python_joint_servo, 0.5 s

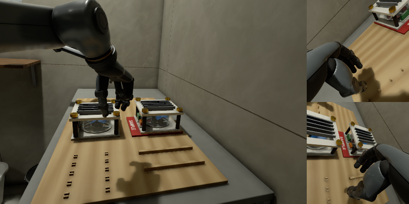R joints 52 75 -47 129 78 -58 17, 520 -113 1005, 0 0 -100, 65 76 0, 45, tips 17 16 123, 26 78 125, 6 78 125, -13 41 66. L joints 39 116 -57 125 87 -28 23, 508 418 970, 0 0 -100, -99 17 0, 30, tips 17 -23 123, 26 -70 125, 6 -70 125, -13 -40 67. Torso joints 635. Base. Camera 500 -567 1171, 26 92 -31, 97 -25 7
right.servo_j([0.908, 1.301, -0.824, 2.252, 1.358, -1.019, 0.302])
right.gripper.move(0.045)
right.move_thumb(0.017, 0.016, 0.123)
right.move_index(0.026, 0.078, 0.125)
right.move_middle(0.006, 0.078, 0.125)
right.move_ring(-0.013, 0.041, 0.066)
left.servo_j([0.688, 2.033, -1.003, 2.181, 1.522, -0.496, 0.410])
left.gripper.move(0.030)
left.move_thumb(0.017, -0.023, 0.123)
left.move_index(0.026, -0.070, 0.125)
left.move_middle(0.006, -0.070, 0.125)
left.move_ring(-0.013, -0.040, 0.067)
torso.move(0.635)
base.move(0.000, 0.000, 0.000)

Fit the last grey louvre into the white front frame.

finish()
